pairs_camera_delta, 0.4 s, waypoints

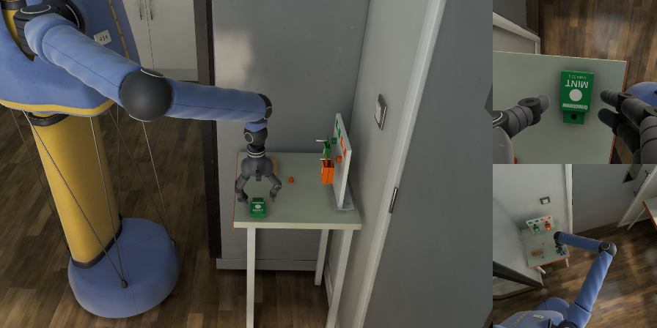R 41 118 1584, 4 82 57, -100 3 3, 70, tips 0 -47 177, 15 45 178, -15 45 178. Base. Camera 1073, 0 -81 -58

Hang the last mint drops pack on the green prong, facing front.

position x=+1 y=+30 z=+20 rotation rx=+0.1 ry=-1.7 rz=+3.2 grip=+1 thumb thumb_x=+0 thumb_y=+0 thumb_z=+0 middle middle_x=+0 middle_y=+0 middle_z=+0 | base forward=+0 left=+0 turn_left=+0.0
